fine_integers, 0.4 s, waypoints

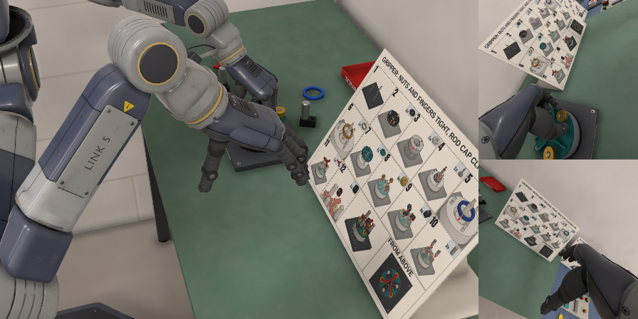R 374 -380 327, 0 0 -100, 100 0 0, 96, tips 15 -12 123, 21 106 124, 4 106 125, -13 107 122, -28 104 102. L 511 44 85, 0 0 -100, -71 71 0, 17, tips 14 -24 125, 15 -67 126, 6 -43 74, -10 -40 66, -21 -39 60. Base. Camera 199 -974 865, 20 74 -64, 96 -28 -2
37431,-37989,32689,-22205,-22204,7,9600,1496,-1206,12306,2110,10565,12424,396,10633,12532,-1253,10669,12163,-2815,10436,10223,51117,4358,8454,11975,-29019,-30,1673,1431,-2375,12517,1469,-6749,12579,649,-4348,7403,-990,-4033,6626,-2094,-3895,5971,0,0,0

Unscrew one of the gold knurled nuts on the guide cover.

37528,-38010,32670,-22200,-22197,17,9600,1492,-1200,12307,2112,10562,12425,393,10631,12533,-1256,10666,12164,-2816,10434,10224,51203,4347,8112,11978,-29023,29,0,1574,-3195,12364,1583,-5938,12501,635,-4366,7346,-999,-4036,6632,-2123,-3892,5935,-1,-3,-2
